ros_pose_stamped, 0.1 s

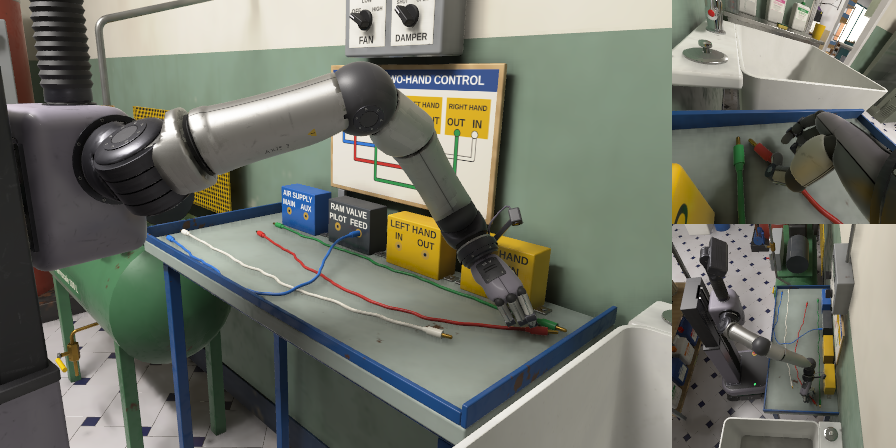R 476 -515 23, 34 -39 -85, -76 -65 0, 8, tips 15 24 90, 15 54 92, 5 37 62, -8 34 56. Base. Camera -270 -772 386, 73 63 -27, 66 -75 1
pose: {position: {x: 0.4761, y: -0.5152, z: 0.0229}, orientation: {x: 0.875, y: -0.402, z: 0.246, w: 0.111}}
gripper: {position: 0.0085}
thumb: {thumb_x: 0.0146, thumb_y: 0.0244, thumb_z: 0.0905}
index: {index_x: 0.0148, index_y: 0.0541, index_z: 0.0917}
middle: {middle_x: 0.0054, middle_y: 0.0368, middle_z: 0.0625}
ring: {ring_x: -0.0084, ring_y: 0.0337, ring_z: 0.0556}
base: {forward: 0.0000, left: 0.0000, turn_left: 0.000}

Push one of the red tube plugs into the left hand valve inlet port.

pose: {position: {x: 0.4831, y: -0.5144, z: 0.0057}, orientation: {x: 0.870, y: -0.413, z: 0.244, w: 0.114}}
gripper: {position: 0.0087}
thumb: {thumb_x: 0.0144, thumb_y: 0.0247, thumb_z: 0.0903}
index: {index_x: 0.0146, index_y: 0.0536, index_z: 0.0912}
middle: {middle_x: 0.0046, middle_y: 0.0368, middle_z: 0.0621}
ring: {ring_x: -0.0084, ring_y: 0.0337, ring_z: 0.0550}
base: {forward: -0.0002, left: 0.0000, turn_left: 0.000}
